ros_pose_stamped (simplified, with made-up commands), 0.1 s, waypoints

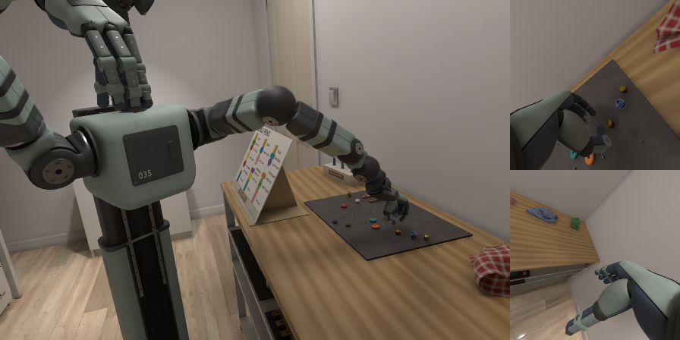R 517 -222 467, 0 0 -100, 100 0 0, 81, tips 13 -10 103, 18 89 104, 3 90 105, -11 90 102. L 529 476 38, 6 -3 -100, -26 -97 1, 12, tips 14 -22 91, 14 -56 92, 6 -37 63, -8 -34 55. Base. Camera 886 -377 482, -70 65 -28, 70 71 -9
right_pose: {position: {x: 0.5170, y: -0.2219, z: 0.4667}, orientation: {x: -0.707, y: -0.707, z: 0.001, w: 0.001}}
right_gripper: {position: 0.0806}
right_thumb: {thumb_x: 0.0125, thumb_y: -0.0103, thumb_z: 0.1033}
right_index: {index_x: 0.0178, index_y: 0.0890, index_z: 0.1043}
right_middle: {middle_x: 0.0033, middle_y: 0.0896, middle_z: 0.1053}
right_ring: {ring_x: -0.0106, ring_y: 0.0899, ring_z: 0.1022}
left_pose: {position: {x: 0.5293, y: 0.4758, z: 0.0384}, orientation: {x: 0.991, y: -0.132, z: 0.033, w: 0.010}}
left_gripper: {position: 0.0117}
left_thumb: {thumb_x: 0.0145, thumb_y: -0.0223, thumb_z: 0.0905}
left_index: {index_x: 0.0143, index_y: -0.0564, index_z: 0.0915}
left_middle: {middle_x: 0.0055, middle_y: -0.0367, middle_z: 0.0625}
left_ring: {ring_x: -0.0081, ring_y: -0.0341, ring_z: 0.0551}
base: {forward: 0.0000, left: 0.0000, turn_left: 0.000}

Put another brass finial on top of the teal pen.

right_pose: {position: {x: 0.5166, y: -0.2218, z: 0.4669}, orientation: {x: -0.707, y: -0.707, z: 0.000, w: 0.000}}
left_pose: {position: {x: 0.5288, y: 0.4766, z: 0.0359}, orientation: {x: 0.991, y: -0.132, z: 0.035, w: 0.010}}
left_gripper: {position: 0.0127}
left_thumb: {thumb_x: 0.0142, thumb_y: -0.0214, thumb_z: 0.0906}
left_index: {index_x: 0.0144, index_y: -0.0562, index_z: 0.0920}
left_middle: {middle_x: 0.0055, middle_y: -0.0368, middle_z: 0.0627}
left_ring: {ring_x: -0.0080, ring_y: -0.0341, ring_z: 0.0552}
